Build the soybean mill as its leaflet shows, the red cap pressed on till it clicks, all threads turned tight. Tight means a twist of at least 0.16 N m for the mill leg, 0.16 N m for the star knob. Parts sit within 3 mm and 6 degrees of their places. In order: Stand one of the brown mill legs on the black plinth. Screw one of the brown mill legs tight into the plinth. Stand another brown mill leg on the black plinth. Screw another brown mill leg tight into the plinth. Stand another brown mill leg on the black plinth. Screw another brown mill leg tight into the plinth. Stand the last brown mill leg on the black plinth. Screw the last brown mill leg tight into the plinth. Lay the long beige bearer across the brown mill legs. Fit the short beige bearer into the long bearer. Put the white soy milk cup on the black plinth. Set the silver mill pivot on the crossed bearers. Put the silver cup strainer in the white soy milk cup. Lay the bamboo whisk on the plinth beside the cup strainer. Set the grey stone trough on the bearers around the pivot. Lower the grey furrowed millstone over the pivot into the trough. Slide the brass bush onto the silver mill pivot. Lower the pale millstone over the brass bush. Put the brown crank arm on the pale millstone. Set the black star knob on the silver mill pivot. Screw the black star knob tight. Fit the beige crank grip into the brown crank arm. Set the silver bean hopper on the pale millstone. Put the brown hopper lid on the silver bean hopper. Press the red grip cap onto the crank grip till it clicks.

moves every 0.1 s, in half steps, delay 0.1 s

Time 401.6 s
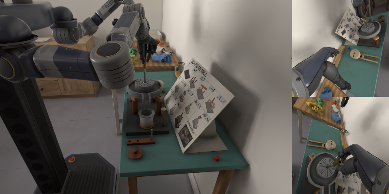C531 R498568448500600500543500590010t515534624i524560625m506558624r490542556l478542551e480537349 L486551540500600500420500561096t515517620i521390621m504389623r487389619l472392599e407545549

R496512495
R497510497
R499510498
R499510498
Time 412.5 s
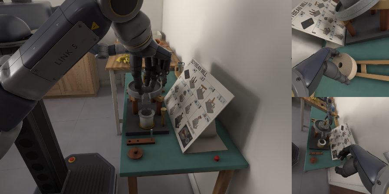C531 R500551347500600500549500587029t514525624i524569625m507570625r490540566l479539559e434546299 L515626505500600501443500582095t515506625i521396624m504397625r488400622l472401605e427581533

L499504498i499527505r500506501
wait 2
L499502498
L499498498t500453499r501503500
L499488498
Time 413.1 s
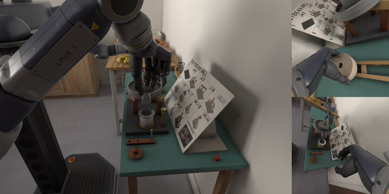C531 R500551347500600500549500587029t514525624i524569625m507570625r490540566l479539559e434546299 L515626505500600500443500582095t516507625i521396625m504398626r487403622l472402606e427581533

L498476496
L498454495
L495432489m501518499r501505500
L490408476e510466518
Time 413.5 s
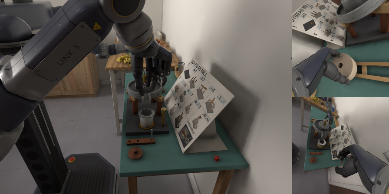C531 R500551347500600500549500587029t514525624i524569625m507570625r490540566l479539559e433546299 L516622504500600500443500582095t515506625i521396625m503398626r487402622l472402606e427580533

L486398463e512462517
L484402453e515462513
L483408446e517464510
L481412443t500454499i498526504r500506501e520466506
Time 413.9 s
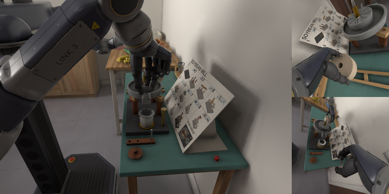C531 R500551347500600500549500587029t514525624i524569625m507570625r490540566l479539559e433546299 L513603497500600500443500582095t515506625i522396625m504398625r488403622l472402606e429573537

L480414439e525466502
L478418435e527462501
L476420434e530458500
L475420432e533456496
